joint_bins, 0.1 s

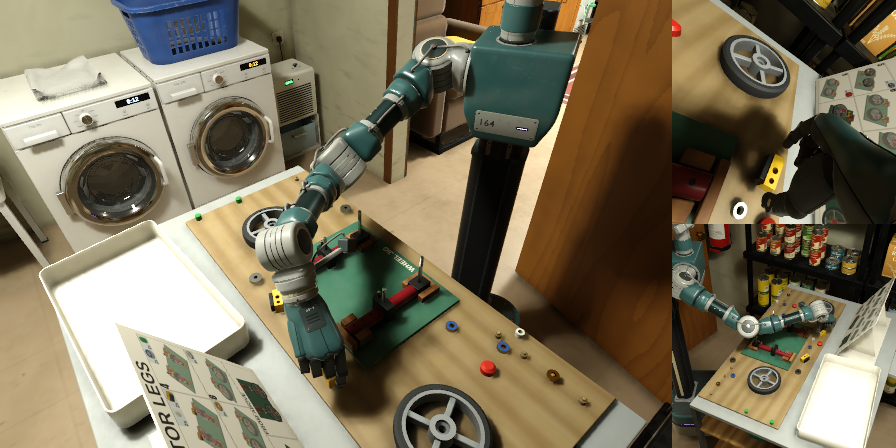R joints 63 21 -40 53 68 -72 -40, 715 -115 51, 0 0 -100, 59 81 0, 41, tips 15 8 125, 15 85 125, 6 44 74, -10 40 66, -21 39 60. Torso joints 685. Base. Camera 1060 118 703, -67 -39 -64, -47 88 -5

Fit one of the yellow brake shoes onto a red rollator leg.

128 128 128 128 128 128 128 103 128 131 128 128 125 128 128 128 128 128 128 128 128 128 128 128 128 128 128
